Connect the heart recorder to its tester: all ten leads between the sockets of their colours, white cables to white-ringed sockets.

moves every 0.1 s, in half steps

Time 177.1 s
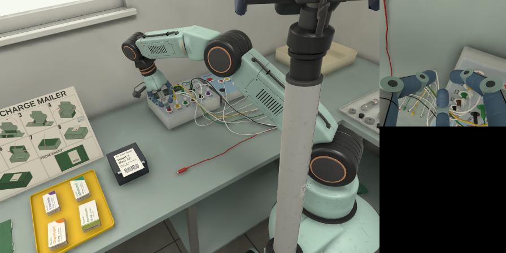C541 R470655462528596501470507595023t500481646i517510647m483510647e524583413

R501512440480450479500
R501516440480450479500
R501518440480450479500
R501520440480450479500
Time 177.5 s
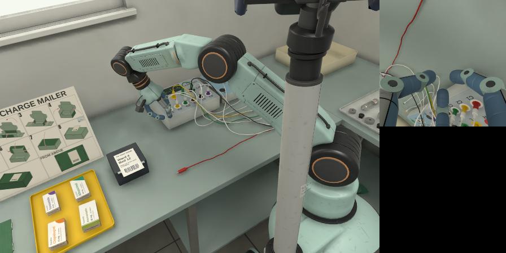C541 R471659447544590502436529571023t500481646i517510647m483510647e520583407

R501522440482448479500
R501524440482448479500
R501526442480450479500
R504530444480450479500
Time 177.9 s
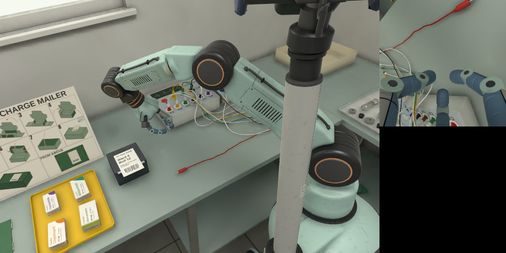C541 R472664434555583510421548537023t500481646i517510647m483510647e515584400

R504534444482450479500
R502538444482450479500
R500542446480450479500
R502548450480450479500
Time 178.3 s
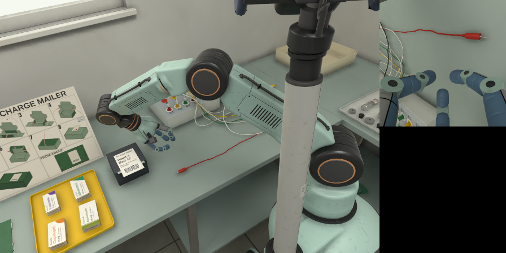C541 R473671424561577520421562504023t500481646i517510647m483510647e511586392

R502554452482452481500
R501554460485458483500
R502548470487466487500
R501528484493480492500
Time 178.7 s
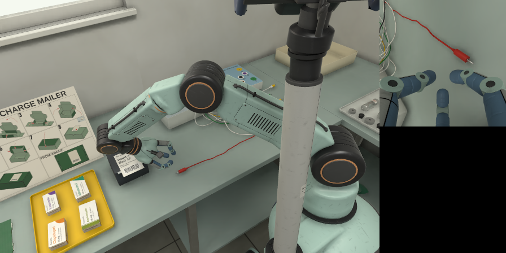C541 R474683414562571533437570468023t500481646i517510647m483510647e507590386

R500510496498494498500
hold
hold
R504494502500516500500
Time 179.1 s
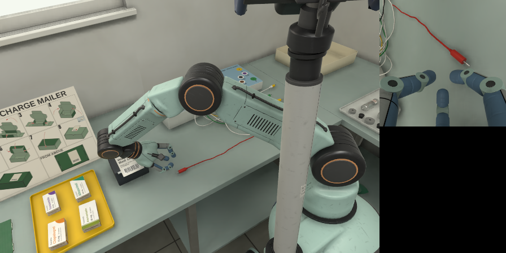C541 R474684413562571535438571465023t500481646i517510647m483510647e506591385

R508490503500532500500
R510486505500546500500
R513484507500554500500
R513484507500556500500
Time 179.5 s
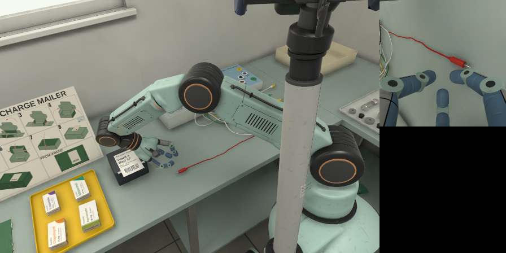C541 R476681414569571514431571486023t500481646i517510647m483510647e506593391

R515484507500558500500
R517486509500560500500
R517486509500558500500
R517488507500558500500
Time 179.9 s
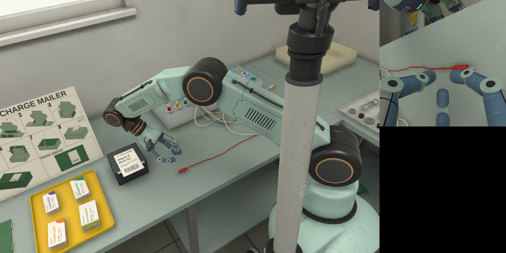C541 R479679415569571487431571513023t500481646i517510647m483510647e510594401

R519490507500558500500
R521490508500558500500
R521490508500558500500
R521492506500558500500
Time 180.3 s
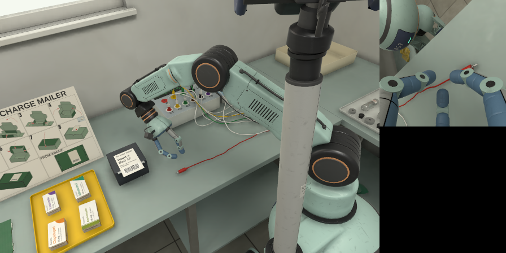C541 R482676415557571458443571542023t500481646i517510647m483510647e517589410

R521496506500558502500
R523496506500558502500
R525498506500558500500
R527500506500558500500
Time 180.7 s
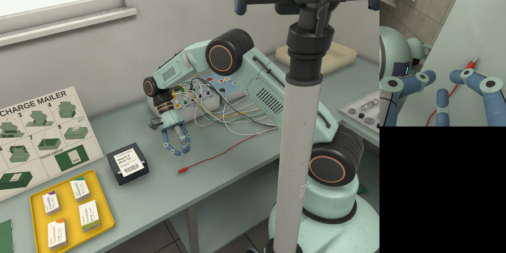C541 R487675416530571436470571564023t500481646i517510647m483510647e527581416

R527502506500558500500
R526502504500558500500
R524504504500556500500
R524506504500558502500
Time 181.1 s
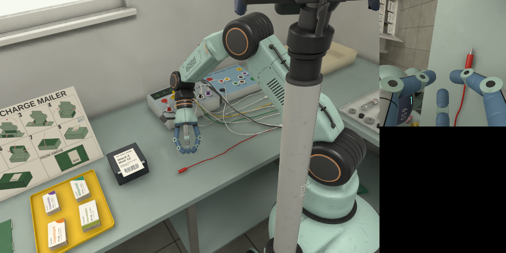C541 R492676417500571429500571571023t500481646i517510647m483510647e539572418

R524510502500558502500
R524512502500556500500
R522512502500556500500
R520514500500558500500
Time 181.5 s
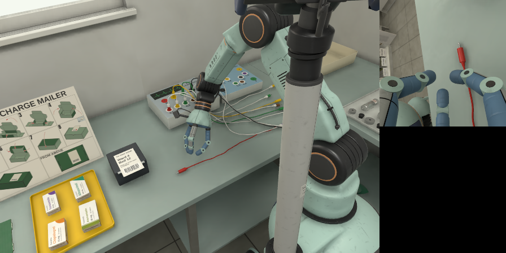C541 R496678419470570436529571564023t500481646i517510647m483510647e549565418

R518518501500558500500
R518520501502556500500
R514522499502554500500
R512522497500548500500
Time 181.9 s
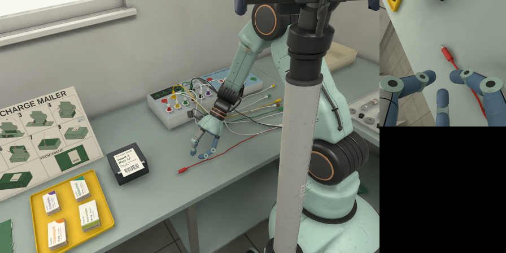C541 R499682419448571452551571549023t500481646i517510647m483510647e555560416

R508518499500540500500
R504510502500522500500
hold
hold
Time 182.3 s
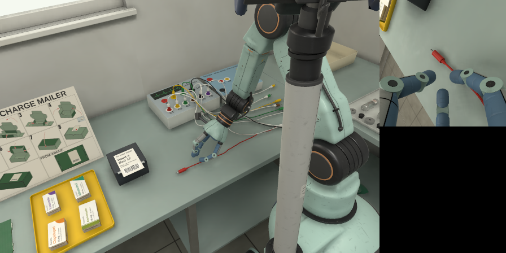C541 R500685420438570465561571535023t500481646i517510647m483510647e556560416

R498500500500500500500
hold
R498502498i499499500m501499500
R481508489t500504498i494497497m506497497
R463516483t500501500i499499500m501499500
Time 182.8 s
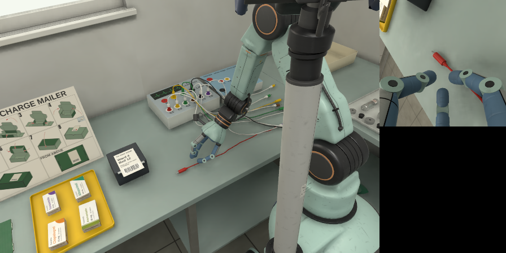C541 R498686419438570465561571535020t500481646i516509646m484509646e555560416

R454520479t500505498i494496497m507496497
R456520479t500508497i490494495m511494495
R463520483t500498501i501501501m499501501
R471522486t500497502
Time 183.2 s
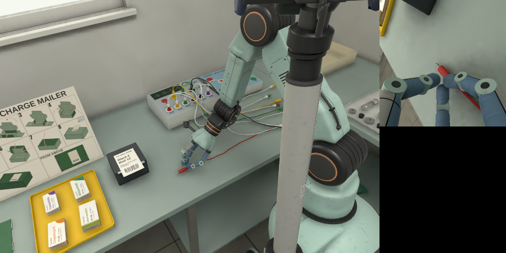C541 R489690414439571465561571535004t500487644i508505643m492504643e548564416

R481522491
R492520497
R498518498
R498516500
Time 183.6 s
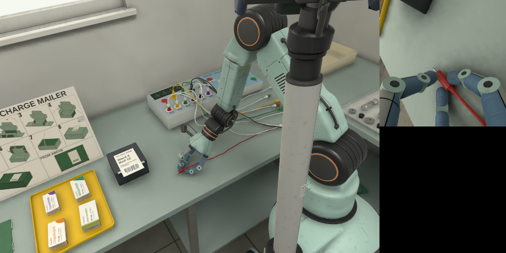C541 R487695413438570465561571535016t500483646i514507646m486507646e544567418

R500512500
R498508498i502504502m499504501
Ri502506502m498506502
Rm498507502
Ri503508503m498508502
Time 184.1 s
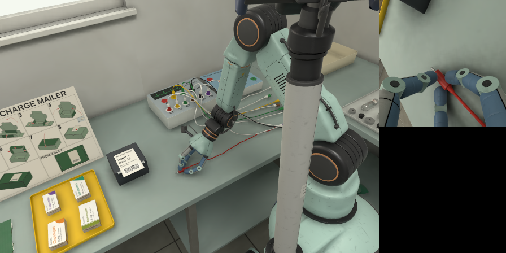C541 R487695413438570465561571535015t500483647i514504645m486504645e544568418

Ri488497498m511497498
Ri483494491m518494491
Ri484495491
Ri486499492m515498492
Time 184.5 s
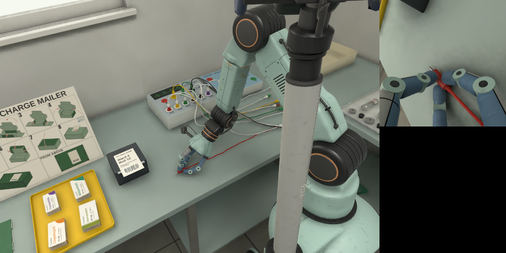C541 R486696413438571465561571535010t500483647i511501644m489501644e544568418

Ri486501494m514500493
hold
hold
hold
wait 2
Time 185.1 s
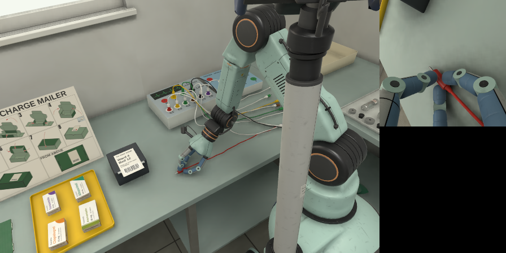C541 R486696413438570465561571535011t500483646i511501644m489501644e544568418

R500494502
R502488502
R502482500
R502478500
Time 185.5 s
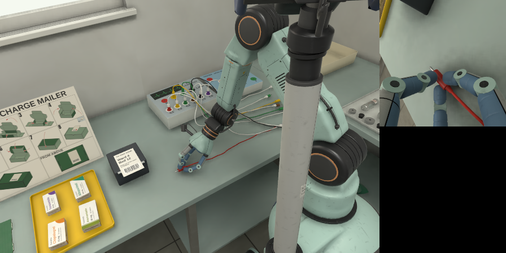C541 R487694413438571465561571535011t500483646i511502644m489502644e545567417

R500472500
R500470500
R500482498
hold
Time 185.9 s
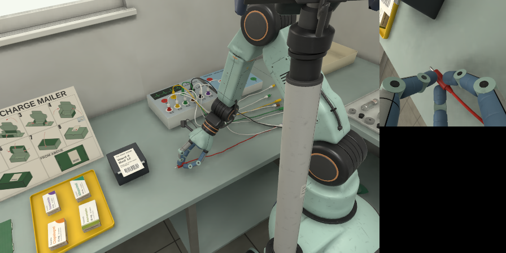C541 R487688413438571465561571535011t500483646i511502644m489502644e548563414

hold
hold
R489484519509496491500
R477466538521490482500
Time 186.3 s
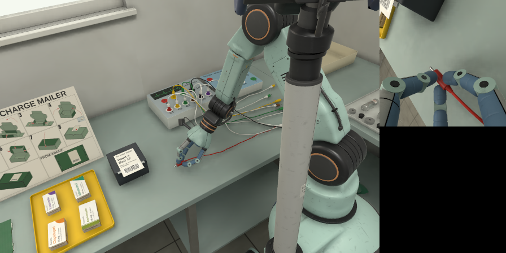C541 R485686416442575467563566540011t500483646i511502644m489502644e548561413

R468452553528486476500
R463448561532486473500
R459442569536484471500
R459442571538484469500
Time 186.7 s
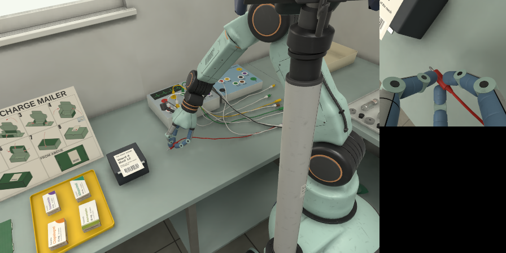C541 R478676427459589479568545558011t500483646i511502644m489502644e550556404

R460446573538484469500
R462452573538484469500
R464456577538484469500
R466462579538484469500
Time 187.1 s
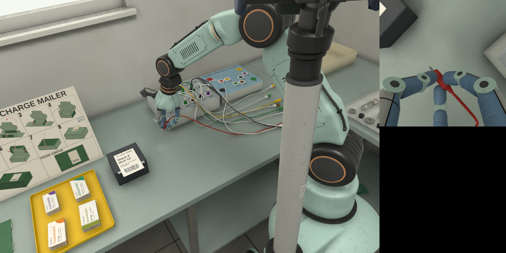C541 R469664446484599505565507576011t500483646i511502644m489502644e544558403

R466468581538484469500
R468476583538484469500
R473484586538482469500
R475492590538482469500
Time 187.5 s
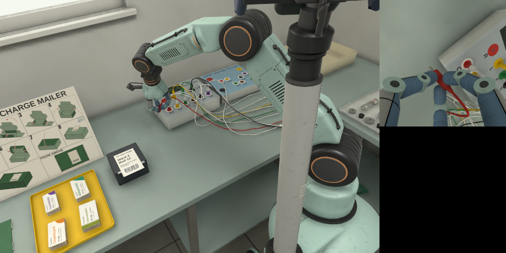C541 R463658465503595531553472580011t500483646i511502644m489502644e533567405

R477500592538482469500
R481506594538484467500
R487510595536484467500
R493516595536482469500
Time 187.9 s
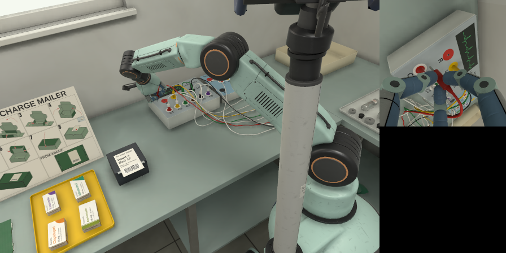C541 R459658486517581556533441574011t500483646i511503644m489502644e522582410

R509528586532484473500
R519538569525488480500
R520540545515492487500
R512536519
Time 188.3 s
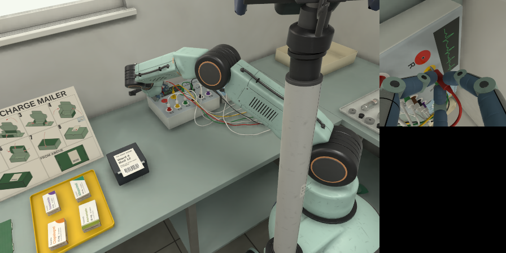C541 R461665500522569569520427566011t500483646i511503645m489502644e518592414

R504522506502498498500
R502510502
R502504500
hold
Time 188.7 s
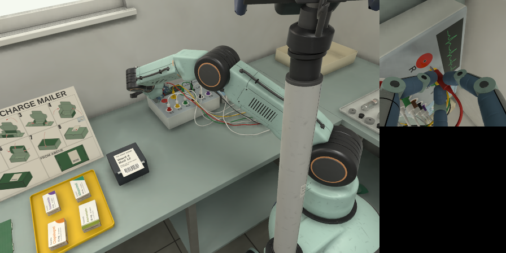C541 R462667500522568570519427565011t500483646i511503645m489502644e518593414

hold
hold
hold
hold
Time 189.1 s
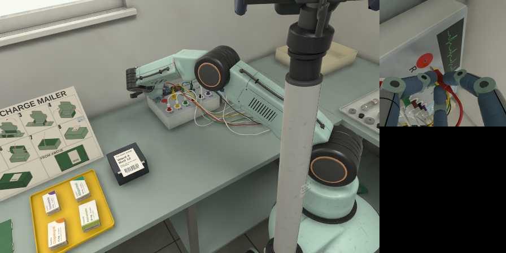C541 R462667500522568570519427565011t500483646i511503645m489502644e518593414

R500508502498500500500
R502518504496500498500
R502518504
R500514502498500500500
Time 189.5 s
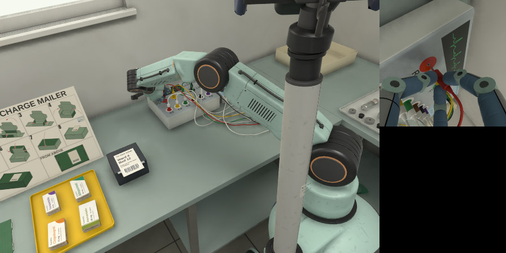C541 R462670501522569568519428567011t500483646i511503645m489502644e517595415

R500510500
R500510500
hold
hold
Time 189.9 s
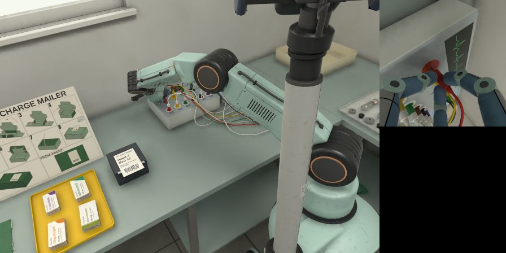C541 R462672500522570568519428567011t500483646i511503645m488502644e517596416

hold
hold
hold
hold
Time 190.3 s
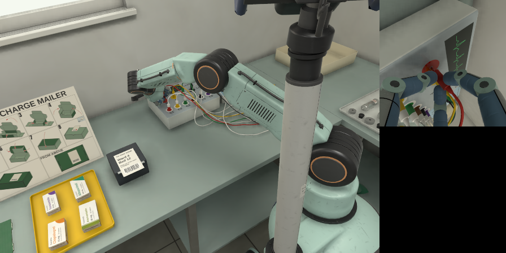C541 R462672500522570568519428567011t500483646i511503645m488502644e517596416

R500506498
R500510498
R500512498
R500514500
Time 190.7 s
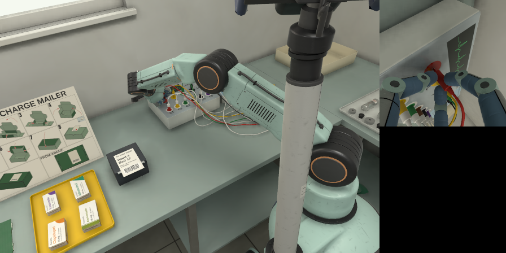C541 R462673500522570568519428567011t500483646i511505645m488503645e517596415

hold
hold
hold
R500502500i490498495m511498495
R500500502498500500500i496499499m504499499
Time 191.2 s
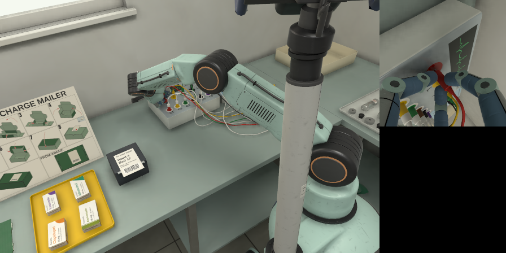C541 R462673500522570568519428567011t500483646i511505645m488503645e517596415

R502494504485500507500t500499500i501501500m499501500
R504488506469500514500t500498500i502501500m498501500
R504486506463500517500
R504486506461500517500
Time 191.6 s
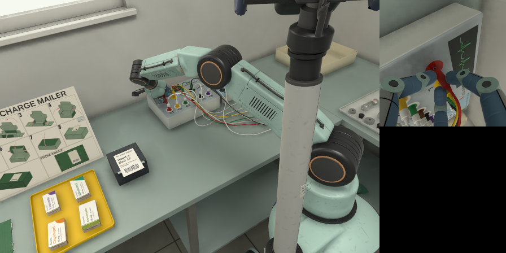C541 R462672500516582555524443579016t500481646i514506645m486504645e520594419

R502486506461498517500
R502486506461498517500m500501500
R502486506461498517500i502502501m498503501
R502488506463498517500i502503501m498504501
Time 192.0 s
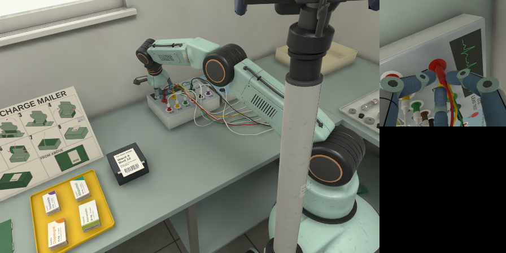C541 R462669501504596529528471592016t500481646i514506645m486505645e524598426

R502494504477500510500i503503501m497504501
Rm498504501
Rm498503501
Ri501501500m498503501
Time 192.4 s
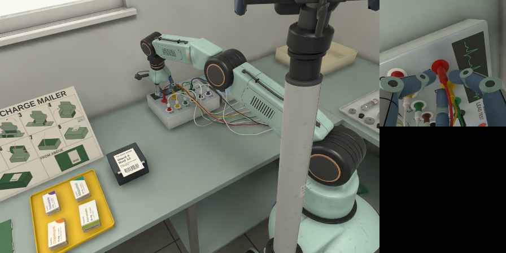C541 R462668501500598519529482594021t500481646i516509646m484509646e525603429

hold
hold
Rm499501501
hold
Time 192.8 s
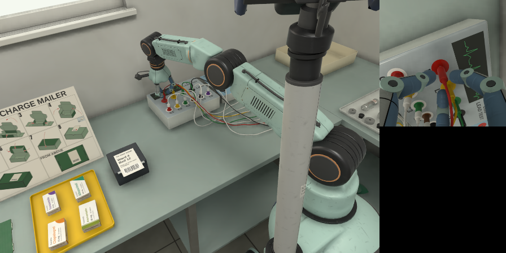C541 R462668501500598519529482594023t500481646i517509646m482511647e525603429

hold
R500498502500498502500t500505500i496498500m505497500
R498496504
Rt500505500m506496499
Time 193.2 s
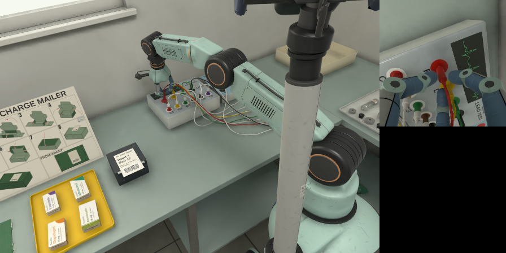C541 R462667501499598519528482594017t500484647i515508646m485509647e525602429

Rt500505500i496498500m506496499
Rt500505500i496498500m505497499
Rt500505500m505497500
R500506500t500505500i496498500m504498500
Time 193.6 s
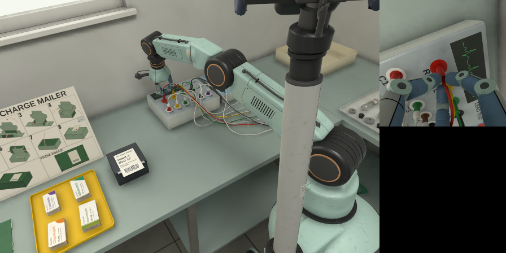C541 R462667501499598519528482594006t500490647i511506646m490505647e525603429

R500512500t500505500i496498500m504498500
R500516500t500505500i496498500m501500500
R500520500t500502499i497498498m504497498
R500524500t500505497i491495495m509494495
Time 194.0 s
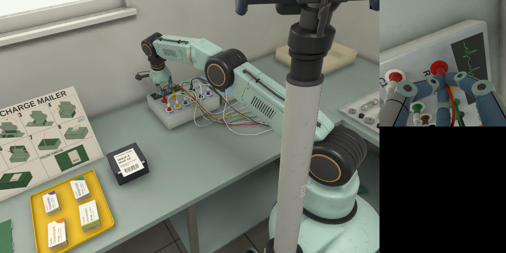C541 R462669501499598519528482594002t500495647i510506648m492506647e525603429

R500528502t500508495i487492492m513490492
R498534502m513490493
R498536502
R498532502
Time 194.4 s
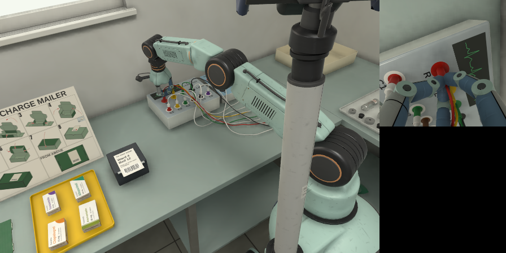C541 R462670501499598520528481594000t500496645i509504647m493505646e525603429

hold
hold
R498522502t500505498i489495495m510493495
R498514502t500504498i491496495m509493495
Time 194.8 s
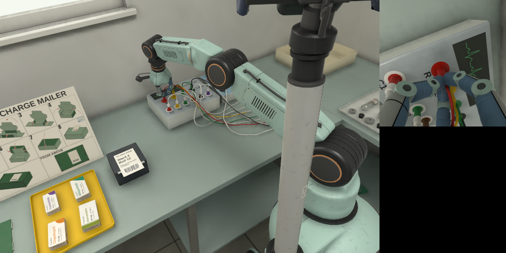C541 R462670501499598520528481594000t500496645i509504647m493505646e525603429

R498504504t500503499i492497496m508494496
R498496502498500500500m507495497
R500496502t500503499i493498497
Rm507496497
